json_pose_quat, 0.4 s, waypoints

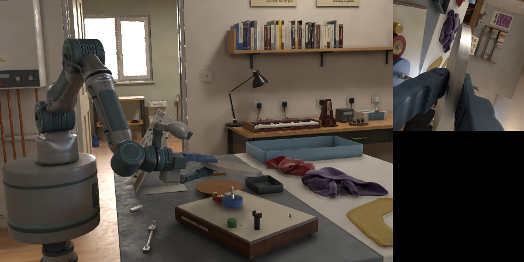R 534 -486 181, 95 28 -16, 15 6 99, 14. Base. Camera 309 -1601 460, 16 97 -16, 99 -17 -3
{"arm": {"position": [0.534, -0.486, 0.181], "rotation": [0.391, 0.451, 0.616, 0.514], "gripper": 0.014}, "base": [0.000, 0.000, 0.000]}

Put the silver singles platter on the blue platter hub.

{"arm": {"position": [0.522, -0.524, 0.158], "rotation": [0.443, 0.460, 0.566, 0.521], "gripper": 0.000}}
